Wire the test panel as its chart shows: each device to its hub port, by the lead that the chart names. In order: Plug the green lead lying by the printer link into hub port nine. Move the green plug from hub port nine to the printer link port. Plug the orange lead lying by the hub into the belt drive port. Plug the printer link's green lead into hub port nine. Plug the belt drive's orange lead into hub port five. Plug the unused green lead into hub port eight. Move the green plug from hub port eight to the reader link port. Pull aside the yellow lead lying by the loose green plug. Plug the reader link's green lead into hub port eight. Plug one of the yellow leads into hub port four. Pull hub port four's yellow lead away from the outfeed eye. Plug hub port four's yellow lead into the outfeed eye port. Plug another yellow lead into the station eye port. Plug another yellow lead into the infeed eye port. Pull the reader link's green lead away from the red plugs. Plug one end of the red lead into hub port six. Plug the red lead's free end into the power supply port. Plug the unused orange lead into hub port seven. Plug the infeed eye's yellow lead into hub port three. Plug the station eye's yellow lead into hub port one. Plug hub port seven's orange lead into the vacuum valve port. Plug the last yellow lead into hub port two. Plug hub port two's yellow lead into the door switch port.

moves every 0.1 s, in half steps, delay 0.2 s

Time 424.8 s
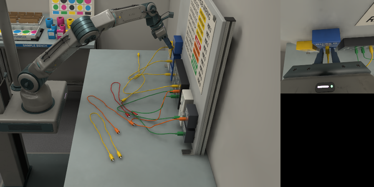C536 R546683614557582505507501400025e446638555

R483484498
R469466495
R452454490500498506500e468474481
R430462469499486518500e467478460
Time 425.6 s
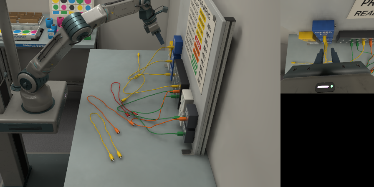C536 R532675609547588508516501401025e438632547

R423564404481452546500e504524440
R419562403481450537500e490516438
R417562404484450529500e474510431
R419562403489450517500e456502422
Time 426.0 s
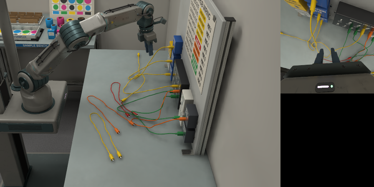C536 R516685591514599507545500411025e438635534

R419564403496452507500e436502411
R420562404506452497500e418508397
R424562408511454491500e410524386
R430568417515456490500
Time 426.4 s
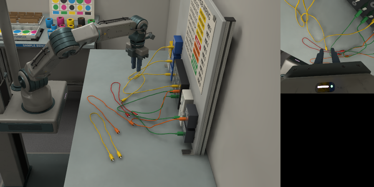C536 R500698572500600500573500431025e429636519

R440576429515460493500
R456582447513468495500
R471582464507476498500
R484572482503482500500e499540466
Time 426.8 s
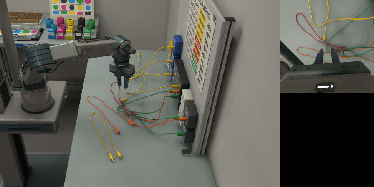C536 R486712554505599510590500457025e412643496

R493556493500488500500e509530481
R497538500e510516493
R500522500497498500500e507508498
R500510500e504502498
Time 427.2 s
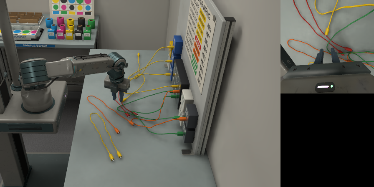C536 R482727549504599514595500470025e410652488

Re501502499
hold
R500500500
hold
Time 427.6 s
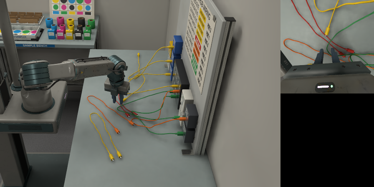C536 R482730549504599513596500471025e412653488

hold
R500508500500500500496
R497516500500500500489
R497528500
R499534501
R499534501
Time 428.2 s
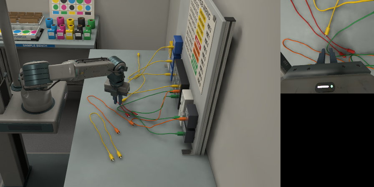C536 R481731549504599513596500471014e412654488

R499524501
R499516501
R500510500
hold
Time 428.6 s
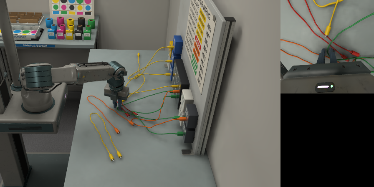C536 R481737550504599513596500471014e414655487

hold
hold
R500500500500500500486
hold
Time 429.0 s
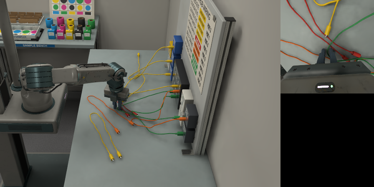C536 R481739550504599513596500471014e414656487

hold
hold
R500498500
R500492500
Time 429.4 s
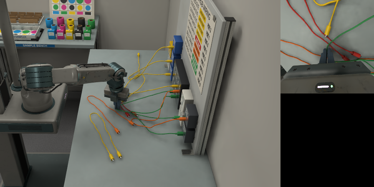C536 R481739550504599513596500471003e414656487

R500490500
hold
R500498500
hold
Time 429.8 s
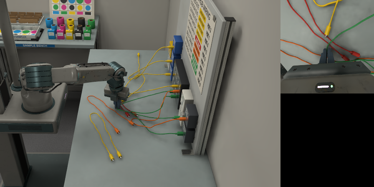C536 R481738550504599513596500471003e414655488

hold
R501488499
R506474497
R513452493
R521440484e493492502
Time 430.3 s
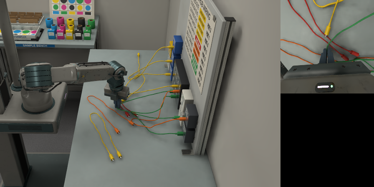C536 R481736549504599513596500471003e413655488

R532446467
R543464449
R551482438
R552494434
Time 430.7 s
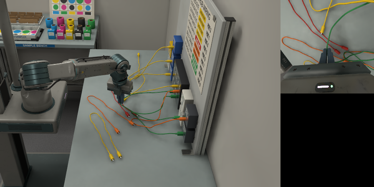C536 R486725545504599513596500471003e412653488

R554500432e518528490
R552502434e522530491
R552506434e524530492
R549510437
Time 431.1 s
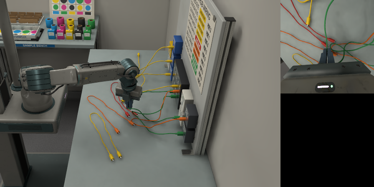C536 R497724531504599514596500471003e415657487

R543522447
R534536458
R525544471
R517544480
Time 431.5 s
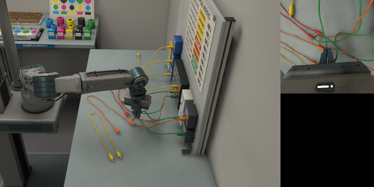C536 R507727519504599514596500471003e420663486

R510532490
R507522496500500500521
R503510497
R501504499
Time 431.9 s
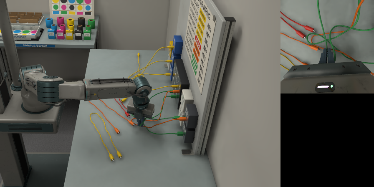C536 R510734516504599513596500471004e423668485

hold
R500498500
R500486500e497500500
R499472499e496494502
R500454500e494484506
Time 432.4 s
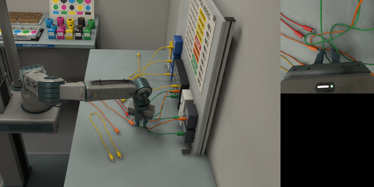C536 R511735516504599513596500471024e424669485

R500444500e495476509
R500454500
R500468500
R500486500
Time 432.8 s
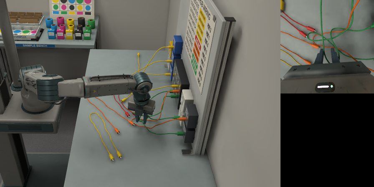C536 R510727515504599513596500471024e423666486

R500494500
R500498500
hold
hold
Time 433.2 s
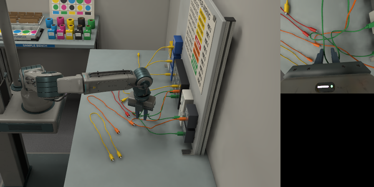C536 R510723515504599513596500471024e422664487

hold
R500490500500500500512
R500480500
R500470503
R500464506
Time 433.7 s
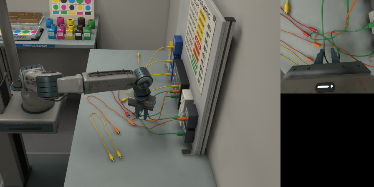C536 R510722515504599513596500471032e422664487

R500452508
R500444508e500482511
R499452507
R500470503
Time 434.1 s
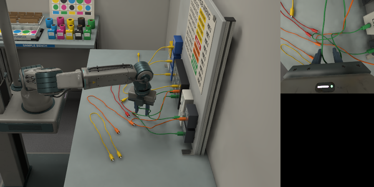C536 R511715516504599513596500471036e422660489

R500484503
hold
hold
hold
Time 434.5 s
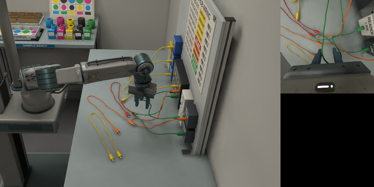C536 R510708517504599513596500471036e422658490

hold
R502504504508500497500
R503510511521500492500
R505522518539502488500
R508532527555502483500e472586440
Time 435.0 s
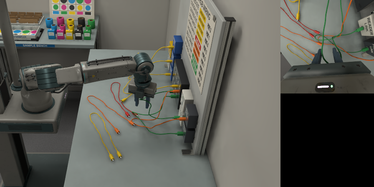C536 R511708518505599515596500471036e422658490

R511538532565500482500e472614434
R511538532567500479500e475628440
R509530528563500480500e473626453
R505516515553500482500e472612465
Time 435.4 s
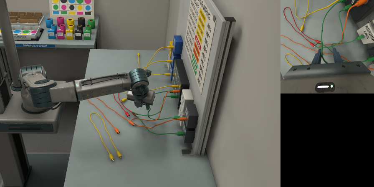C536 R512713523514587547596500471036e417673479

R498490493534500488500
R491468475
R488456464503500500500
R488458466
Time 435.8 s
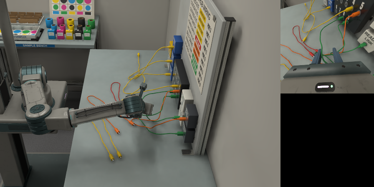C536 R513717525523562575596500471036e413694472

R492470473
R495480485
R497490492
R498496496
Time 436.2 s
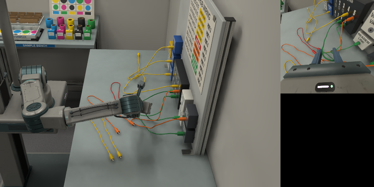C536 R511709519523561576596500471036e411691472

hold
hold
hold
R500500500500500500539
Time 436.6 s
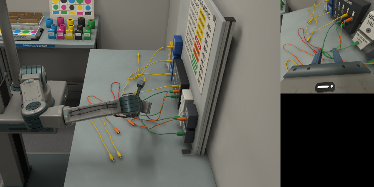C536 R510707518523561576596500471036e411690472

hold
hold
hold
hold
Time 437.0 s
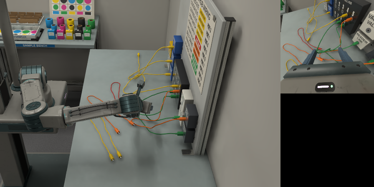C536 R510707518523561576596500471075e411690472

hold
R500498500
R498490496
R498480493
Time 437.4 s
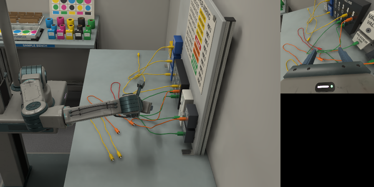C536 R510707518523561576596500471075e411690472

R495470487
R494464486
R495468487
R498480493
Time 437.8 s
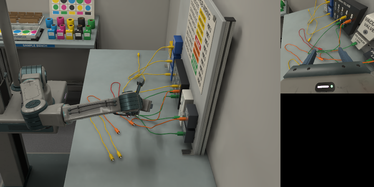C536 R510703516523561576596500471075e411688472

R500490497
R499496499
Re501508499
hold
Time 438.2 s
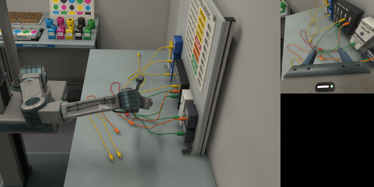C536 R509699514523561576596500471075e411686473

hold
hold
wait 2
R500500500499508501500
R500500503496516502495
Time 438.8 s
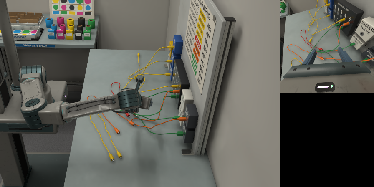C536 R509699514523561576596500471075e411687473

R497504509492530503500
R495510514486544506494
R492516520480556512500
R492516526478562515495
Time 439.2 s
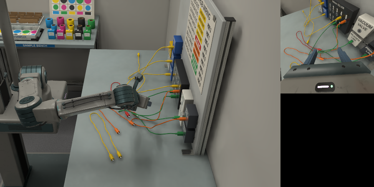C536 R509700515533565569590501457064e406684472

R494520530479566519500e454372548
R492520528482566519494
R492522528488568519500
R491522530490570516494
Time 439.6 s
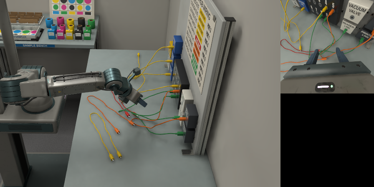C536 R508704521549577540563500422053e394663477

R491522533495570514500
R491522533496572510494
R492524531499572504500
R492524531499572499494
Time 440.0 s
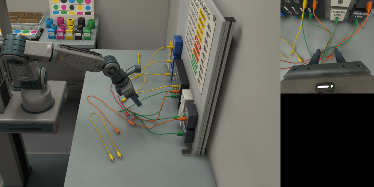C536 R506709527552585510519500402041e393634499

R492524528498568496500e536450642
R494524527498564493496e535474605
R492532523498560493500e541494567
R495538523497560494500e553506540
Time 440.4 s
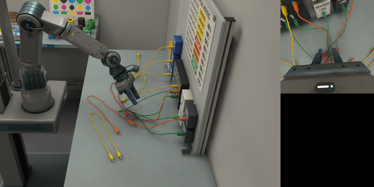C536 R504714533552584484471499404031e400617532

R496546518496554496500e563518513
R497550511497542497500e562524496
R497544506500526500500
R499530501500514500500
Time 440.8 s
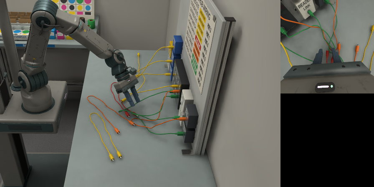C536 R503722537545582463437499422031e410618541

R500516500500508500500
R499508501
hold
hold
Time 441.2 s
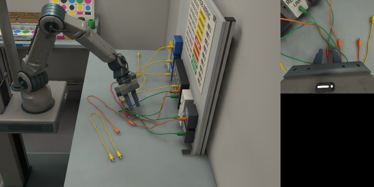C536 R503728538541582459429500429031e417621540

hold
R501512501501500499495
R502526504501500499493
R502536504
R502536504499500499500
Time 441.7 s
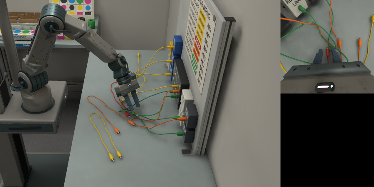C536 R503729538541582459429500429031e418622540

R500528503
R499522501
R499512501
R500506500500500500476
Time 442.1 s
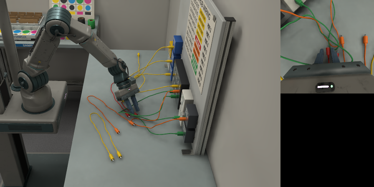C536 R503736538541581459429500429024e423624539

R500502500
hold
hold
hold
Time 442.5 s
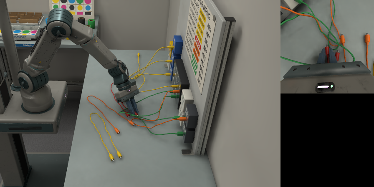C536 R503737539541581459429500429012e425625539

R497500503
R493496507
R488480513
R488458513
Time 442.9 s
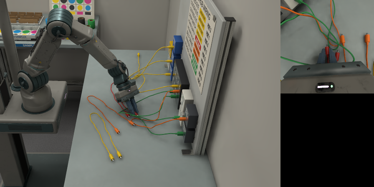C536 R503737539541581459429500429012e424625539

R490428507500498500500
R497404503501496501500e428462523
R503388508503490503500e421464524
R510388521506482506500
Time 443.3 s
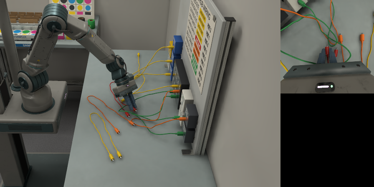C536 R501729541542581459430500429012e418621542

R530416553512468514500
R549450588515456522500
R562490609513448524500e565532449
R564512619509444517500e585542451
